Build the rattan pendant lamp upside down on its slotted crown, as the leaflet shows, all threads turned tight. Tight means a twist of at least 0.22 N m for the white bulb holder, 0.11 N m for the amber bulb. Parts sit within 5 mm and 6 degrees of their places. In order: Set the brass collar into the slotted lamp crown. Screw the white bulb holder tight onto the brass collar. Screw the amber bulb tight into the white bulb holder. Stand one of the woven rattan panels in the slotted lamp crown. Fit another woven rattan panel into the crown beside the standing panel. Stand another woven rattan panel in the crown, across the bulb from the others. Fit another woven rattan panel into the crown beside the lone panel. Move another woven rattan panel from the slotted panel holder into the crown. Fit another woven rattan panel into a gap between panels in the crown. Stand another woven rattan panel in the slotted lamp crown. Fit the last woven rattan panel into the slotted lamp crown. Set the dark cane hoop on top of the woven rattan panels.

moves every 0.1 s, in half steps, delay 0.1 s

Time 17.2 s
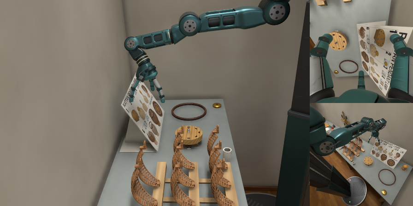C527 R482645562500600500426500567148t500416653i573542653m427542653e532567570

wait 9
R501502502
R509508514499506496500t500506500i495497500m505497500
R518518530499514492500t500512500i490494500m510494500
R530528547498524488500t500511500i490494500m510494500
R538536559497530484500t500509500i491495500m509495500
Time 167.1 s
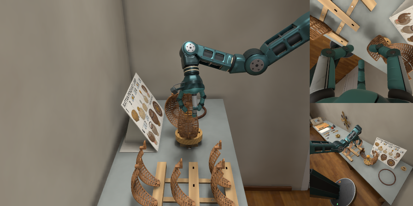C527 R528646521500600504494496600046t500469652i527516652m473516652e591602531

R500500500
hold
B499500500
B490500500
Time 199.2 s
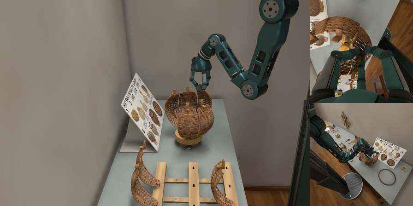C527 R546649583499600496593499463015t500486652i515509652m487508652e596634540

R500502500i480490489m521491488
R500502500i480490489m521491488
R500502500i480490489m521491488
Ri480490489m521491488
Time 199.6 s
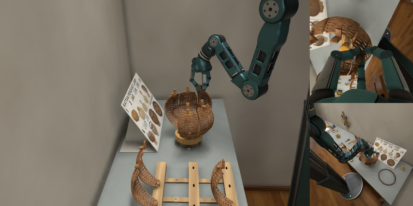C527 R546650583499600496593499463015t500486652i515509652m487508652e596634540

R500504500i480490489m521491488
R500506500i480490489m521491488
Ri480490489m521492488
Ri480490489m521492488
Ri480490489m521492488
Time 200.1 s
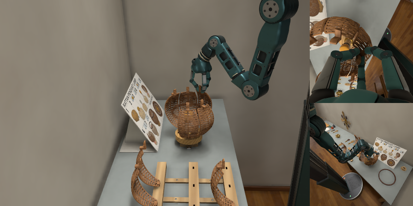C527 R546651584499600496593499463015t500486652i515509652m487508652e596634540

Ri480490489m521492488
R500502500i480490489m521492488
R500512500i480490489m521492488
R500520500i480490489m521492488
R500522500i480490489m521492488
R500516500i480490489m521492488
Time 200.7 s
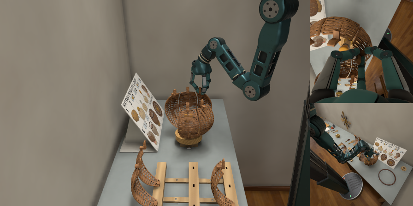C527 R546653583499600496593499463015t500486652i515509652m487508652e597634539

R500510500t500513494i480490489m521492488
Ri480490489m521492488
Rt500514493i478489487m522491487
Rt500516491i476488485m524490484
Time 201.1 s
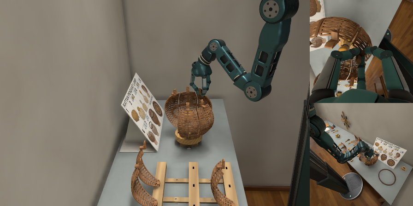C527 R546655584499600497593499463015t500486652i516509652m487508652e598634538

Rt500513493i480490489m520491488
R499502498t500504498i493497497m507497497
Rt500499500i501500500m499500500
Rt500499500i501501500m499501500
Rt500498500i501501500m498501500
Rt500497500i502501500m498501500
Rt500493500i504503500m495503500
Rt500487501i509505500m490506500
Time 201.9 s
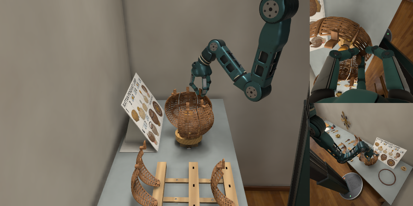C527 R546655583499600496593499463023t500482652i519511653m484510653e598634537

Rm492504500
Rt500495500i503502499
Ri499500500m499501500
Rt500501500i498499500
R500496500t500497500i502501500m497502500
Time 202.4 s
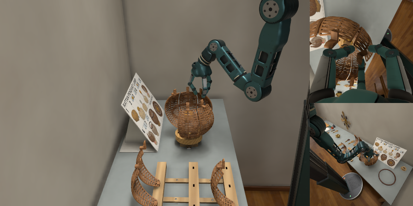C527 R546655583499600496593499463039t500473652i525514653m476514653e599634537

R500482500t500496500
R500466500
R500454500
R500448500
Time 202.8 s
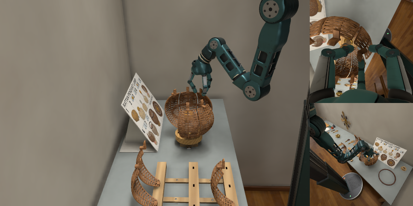C527 R546650583499600497593500463045t500469652i527515652m473515653e596634540

R498450492498496501500
R494454481499490503500
R487462454497480505500
R483472426496470508500
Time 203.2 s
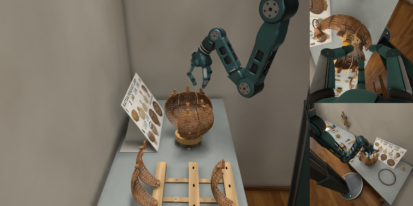C527 R545640581498600496595501467046t500469652i527515652m473516653e592632544

R479486400494460508500
R477496381492450507500
R478506373491442505500
R481510374493438504500
